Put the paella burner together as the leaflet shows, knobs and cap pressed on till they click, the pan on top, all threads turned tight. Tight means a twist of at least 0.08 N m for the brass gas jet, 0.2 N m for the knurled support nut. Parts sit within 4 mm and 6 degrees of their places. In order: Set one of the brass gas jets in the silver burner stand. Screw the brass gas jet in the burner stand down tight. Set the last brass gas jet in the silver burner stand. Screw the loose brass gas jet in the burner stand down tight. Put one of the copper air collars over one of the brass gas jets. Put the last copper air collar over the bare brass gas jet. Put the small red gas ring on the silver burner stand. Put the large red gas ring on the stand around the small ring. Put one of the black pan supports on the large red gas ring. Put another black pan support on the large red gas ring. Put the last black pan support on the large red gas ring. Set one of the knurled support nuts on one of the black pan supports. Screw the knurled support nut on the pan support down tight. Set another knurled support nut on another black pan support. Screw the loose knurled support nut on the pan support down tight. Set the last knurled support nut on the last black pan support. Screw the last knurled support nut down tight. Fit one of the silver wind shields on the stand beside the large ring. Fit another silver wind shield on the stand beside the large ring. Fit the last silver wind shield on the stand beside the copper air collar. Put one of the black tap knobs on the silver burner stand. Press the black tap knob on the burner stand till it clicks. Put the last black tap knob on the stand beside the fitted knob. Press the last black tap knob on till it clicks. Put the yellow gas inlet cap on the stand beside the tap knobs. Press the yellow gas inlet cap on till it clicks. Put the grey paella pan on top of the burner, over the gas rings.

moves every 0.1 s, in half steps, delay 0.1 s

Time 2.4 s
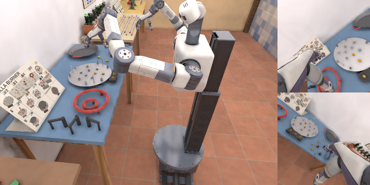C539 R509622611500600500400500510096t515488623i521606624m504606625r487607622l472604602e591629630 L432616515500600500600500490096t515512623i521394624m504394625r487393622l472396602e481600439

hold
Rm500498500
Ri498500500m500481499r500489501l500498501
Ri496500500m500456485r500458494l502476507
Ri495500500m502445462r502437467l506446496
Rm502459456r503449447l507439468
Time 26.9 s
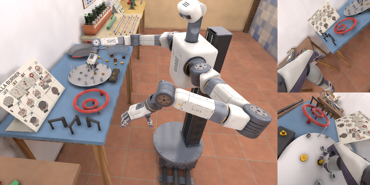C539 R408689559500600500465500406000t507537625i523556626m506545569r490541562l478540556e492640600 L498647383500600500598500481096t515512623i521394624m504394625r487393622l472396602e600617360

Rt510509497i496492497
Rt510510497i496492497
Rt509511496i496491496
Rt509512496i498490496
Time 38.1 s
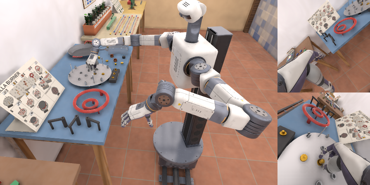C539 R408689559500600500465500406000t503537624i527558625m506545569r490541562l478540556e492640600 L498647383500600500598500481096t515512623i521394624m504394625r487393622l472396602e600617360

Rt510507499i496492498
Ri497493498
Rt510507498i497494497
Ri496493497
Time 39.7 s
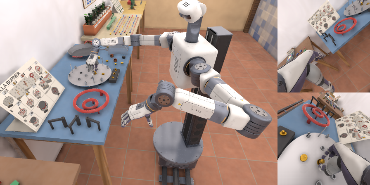C539 R408689559500600500465500406009t510531624i521563625m506545569r490541562l478540556e492640600 L498647383500600500598500481096t515512623i521394624m504394625r487393622l472396602e600617360

Rt493507499i506494499
Rt502509499i500492499
Rt508511499i496489498
Rt509511498i495489497
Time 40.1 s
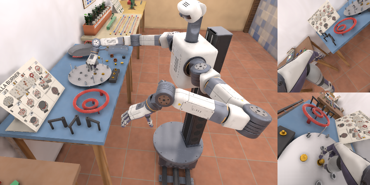C539 R408689559500600500465500406000t505538624i526555625m506545569r490541562l478540556e492640600 L498647383500600500598500481096t515512623i521394624m504394625r487393622l472396602e600617360

Rt509507499i496493498
Rt509506498
Rt510507498i496494497
Rt511508498i496493497
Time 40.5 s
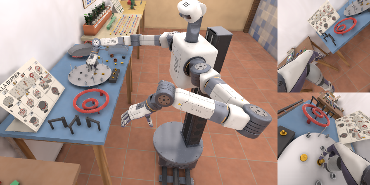C539 R408689559500600500465500406000t506537624i524556625m506545569r490541562l478540556e492640600 L498647383500600500598500481096t515512623i521394624m504394625r487393622l472396602e600617360

Rt511509497i496493496
Ri496492496
Rt510511496i496491496
hold
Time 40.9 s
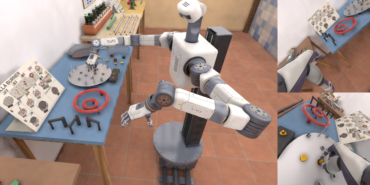C539 R408689559500600500465500406003t513534624i518559625m506545569r490541562l478540556e492640599 L498647383500600500598500481096t515512623i521394624m504394625r487393622l472396602e600617360

Rt507512496i500489497
R500500500t502499499i499502500
Rt502496499i500504500
Rt500496500i500504500
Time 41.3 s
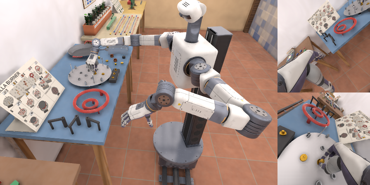C539 R407689559500600500465500406005t516533624i515561625m506545569r490541562l478540556e492640599 L498647383500600500598500481096t515512623i521394624m504394625r487393622l472396602e600617360

Rt495498500i504502500
Rt490501500i509499500
Rt487505500i511496500
Rt491507500i508494500
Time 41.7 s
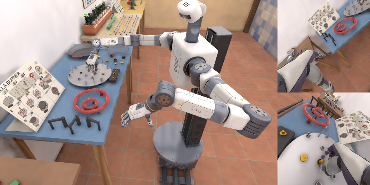C539 R408689559500600500465500406008t509531624i522563625m506545569r490541562l478540556e492640599 L498647383500600500598500481096t515512623i521394624m504394625r487393622l472396602e600617360

Rt498508500i502493499
Rt506510499i497490498
Rt509511498i495489497
Rt510507499i496493498
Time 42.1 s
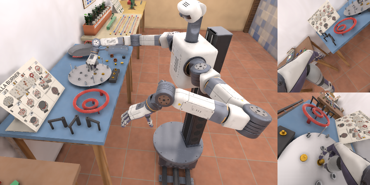C539 R408689559500600500465500406000t505538624i526555625m506545569r490541562l478540556e492640600 L498647383500600500598500481096t515512623i521394624m504394625r487393622l472396602e600617360

hold
Rt509507498i496494497
Rt510508498
Rt511509497i496493497
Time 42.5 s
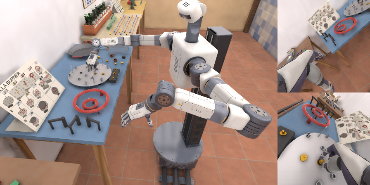C539 R408689559500600500465500406000t507536624i523556625m506545569r490541562l478540556e492640599 L498647383500600500598500481096t515512623i521394624m504394625r487393622l472396602e600617360

Ri496492497
Rt510511496i496491496
Rt509512496
hold
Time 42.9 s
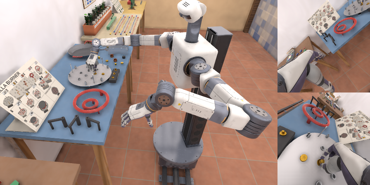C539 R408689559500600500465500406003t512534625i517559625m506545569r490541562l478540556e492640599 L498647383500600500598500481096t515512623i521394624m504394625r487393622l472396602e600617360

Rt503500499i498501500
Rt503497499i499504500
Rt502496499i499505500
Rt498497500i502503500
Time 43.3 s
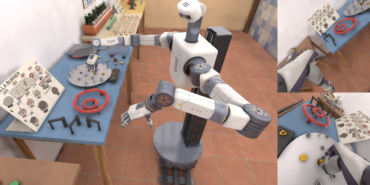C539 R408689559500600500465500406006t516532624i515562625m506545569r490541562l478540556e492640599 L498647383500600500598500481096t515512623i521394624m504394625r487393622l472396602e600617360

Rt491500500i507500500
Rt488504500i511496500
Rt488506500i510495500
Rt495507500i505494499
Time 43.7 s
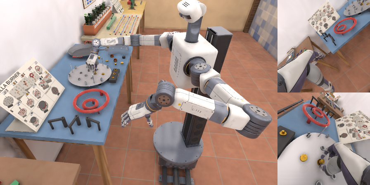C539 R408689559500600500465500406006t507532624i525562626m506545569r490541562l478540556e492640599 L498647383500600500598500481096t515512623i521394624m504394625r487393622l472396602e600617360

Rt503509499i499491498
Rt508511498i495489497
Rt510508499
Ri496494498
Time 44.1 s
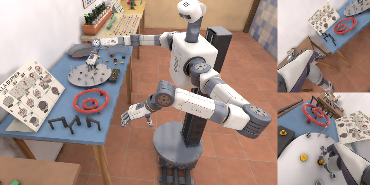C539 R408689559500600500465500406000t505539624i525555625m506545569r490541562l478540556e492640600 L498647383500600500598500481096t515512623i521394624m504394625r487393622l472396602e600617360

Rt509507499
Rt510508498i496494497
Rt510508497i496493497
Rt511509497i496492497
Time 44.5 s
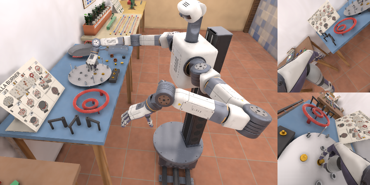C539 R408689559500600500465500406000t507536624i523557625m506545569r490541562l478540556e492640600 L498647383500600500598500481096t515512623i521394624m504394625r487393622l472396602e600617360

Rt510510496i496491496
R500502500t510511496
Rt508512496i498490497
Rt504501499i498501500
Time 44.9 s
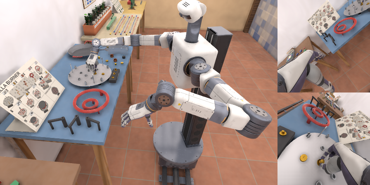C539 R407689559500600500465500406003t513534624i517559625m506545569r490541562l478540556e492640599 L498647383500600500598500481096t515512623i521394624m504394625r487393622l472396602e600617360

Rt503498500i499503500
Rt502496500i500505500
Rt499497500
Rt494499500i505502500
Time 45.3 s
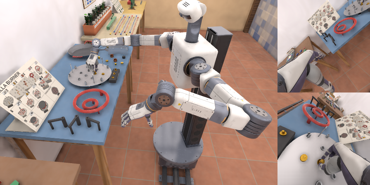C539 R408690559500600500465500406008t517531624i516563625m506545569r490541562l478540556e492641599 L498647383500600500598500481096t515512623i521394624m504394625r487393622l472396602e600617360

Rt489502500i510498500
Rt487506500i511495500
Rt492507500i507494500
Rt500508499i501492499
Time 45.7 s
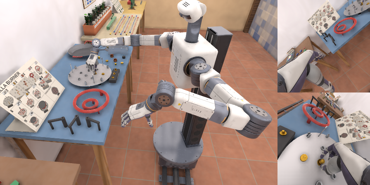C539 R408690559500600500465500406003t503534624i527560626m506545569r490541562l478540556e492641600 L498647383500600500598500481096t515512623i521394624m504394625r487393622l472396602e600617360

Rt507510498i496489497
Rt509511498i495489497
Rt510507499i496493498
hold
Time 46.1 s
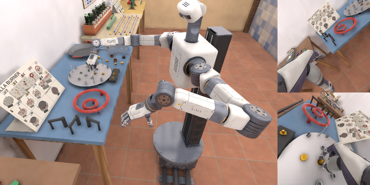C539 R408690559500600500465500406000t505538624i525555625m506545569r490541562l478540556e492640600 L498647383500600500598500481096t515512623i521394624m504394625r487393622l472396602e600617360

Rt510507498i496494497
Rt510508497
Rt510509497i496493496
Rt510510496i496492496
